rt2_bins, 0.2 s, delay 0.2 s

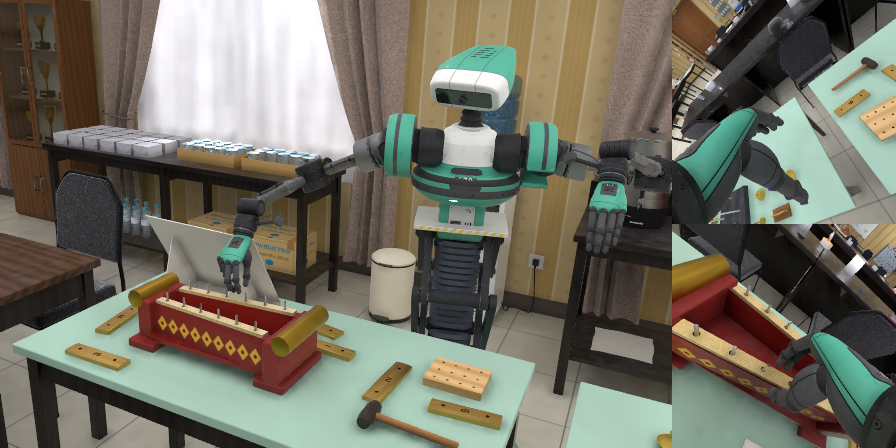R 408 -583 176, 0 7 -100, 98 -21 -1, 32, tips 16 21 125, 24 69 126, 7 68 125, -10 42 58, -22 41 52. L 437 300 414, -1 0 -100, -97 24 1, 96, tips 15 12 123, 21 -106 124, 4 -106 125, -13 -107 122, -28 -104 102. Base. Camera 1902 -36 867, -94 -18 -30, -20 98 4

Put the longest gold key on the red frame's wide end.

0 105 154 124 126 128 120 78 127 129 128 128 130 128 128 129 128 128 128 129 128 127 129 128 128 128 128 128 128 0 128 128 128 128 128 128 128 128 128 128 128 128 128 128 128 128 128 128
